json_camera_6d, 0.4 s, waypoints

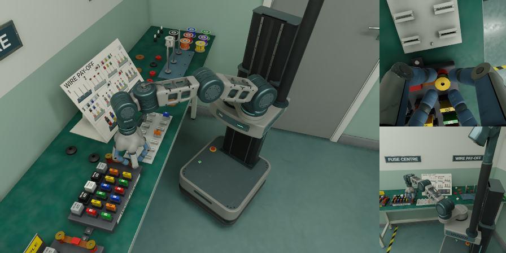R -214 124 994, -4 72 70, 34 67 -66, 33, tips 0 -26 157, 26 0 157, 0 26 157, -26 0 157. Base. Camera 869, 5 -71 -70
{"arm": {"position": [-0.214, 0.124, 0.994], "rotation": [0.938, -0.211, 0.275, 0.344, 0.665, -0.663], "gripper": 0.033, "thumb": [0.000, -0.026, 0.157], "index": [0.026, 0.000, 0.157], "middle": [0.000, 0.026, 0.157], "ring": [-0.026, 0.000, 0.157]}, "base": [0.000, 0.000, 0.000]}

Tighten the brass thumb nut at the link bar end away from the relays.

{"arm": {"position": [-0.214, 0.124, 0.994], "rotation": [0.312, -0.656, 0.688, 0.949, 0.251, -0.191], "gripper": 0.033, "thumb": [0.000, -0.026, 0.157], "index": [0.025, 0.000, 0.157], "middle": [0.000, 0.026, 0.157], "ring": [-0.026, 0.000, 0.157]}, "base": [0.000, 0.000, 0.000]}
